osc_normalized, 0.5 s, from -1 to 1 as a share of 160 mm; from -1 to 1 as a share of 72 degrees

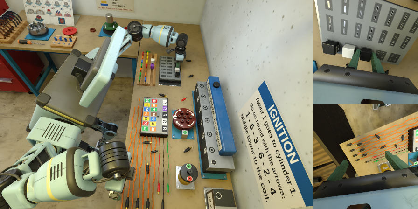R 441 -372 268, 0 0 -100, 0 100 0, 110. L 578 499 59, 1 0 -100, -14 99 0, 33. Base. Camera 543 -495 912, -5 58 -81, 98 17 6

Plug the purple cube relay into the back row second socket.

[0.000, 0.000, 0.000, 0.000, 0.000, 0.000, -1.00, -0.170, -0.025, 0.191, 0.000, 0.000, -0.190, 0.41, 0.000, 0.000, 0.000]
